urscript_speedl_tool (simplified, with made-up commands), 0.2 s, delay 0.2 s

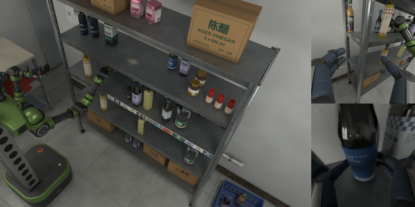R -225 1432 1718, 70 31 64, 68 0 -74, 56, tips 0 -38 145, 12 35 146, -12 35 146. L -860 1465 1618, 90 9 42, 42 0 -91, 82, tips 0 50 145, 12 -49 147, -12 -49 147. Base. Camera 2442, 6 74 67, 100 -8 0

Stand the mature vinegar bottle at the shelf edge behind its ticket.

right: speedl(in_tool([0.037, 0.001, -0.011, 0.00, 0.00, 0.00]), a=5)
right: rq_move(174)
right: set_thumb([0.000, 0.000, 0.000])
right: set_index([0.000, -0.008, -0.003])
right: set_middle([0.000, -0.008, -0.003])
left: speedl(in_tool([0.000, 0.001, 0.002, 0.00, 0.00, 0.00]), a=5)
left: rq_move(90)
left: set_thumb([0.000, 0.000, 0.000])
left: set_index([0.000, 0.000, 0.000])
left: set_middle([0.000, 0.000, 0.000])
set_base([0.000, 0.000, 0.00])
